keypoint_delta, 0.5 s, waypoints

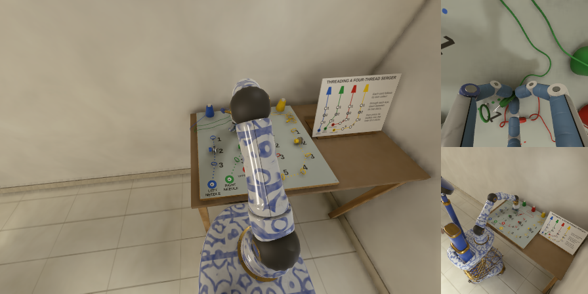R 91 634 644, -6 98 20, 71 -10 69, 9, tips 0 -13 132, 10 5 131, -12 6 132. Base. Head -7 51. Camera 1430, 0 78 62, 100 0 0

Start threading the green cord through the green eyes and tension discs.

R501499496508500501496502489t500504498i498499498m505496497 B500500500
